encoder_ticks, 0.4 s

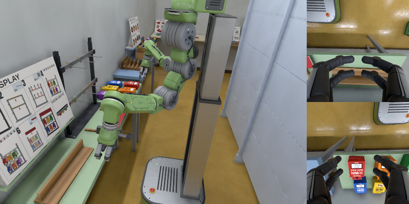R joints 50 -34 70 71 52 -126 -94, 336 -457 119, 16 0 -99, 0 100 0, 79, tips 18 -48 147, 18 47 147, -18 47 147, -18 -47 147. L joints 55 -24 54 81 58 -133 -93, 321 481 113, 17 0 -99, 0 100 0, 15, tips 18 15 130, 18 -15 131, -18 -15 131, -18 16 131. Torso joints 738. Base. Camera 75 1075 698, 9 -88 -47, -99 -14 6
2621,1658,2848,2861,2639,611,977,79,18,-48,147,18,47,147,-18,47,147,-18,-47,147,2675,1780,2659,2971,2704,530,986,15,18,15,130,18,-15,131,-18,-15,131,-18,16,131,738,0,0,2048

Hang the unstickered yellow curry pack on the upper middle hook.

2458,1762,2826,2749,2580,642,1116,79,18,-48,146,18,48,146,-18,48,146,-18,-47,146,2675,1780,2659,2971,2704,530,987,14,18,15,130,18,-15,131,-18,-15,131,-18,16,131,738,0,0,2048
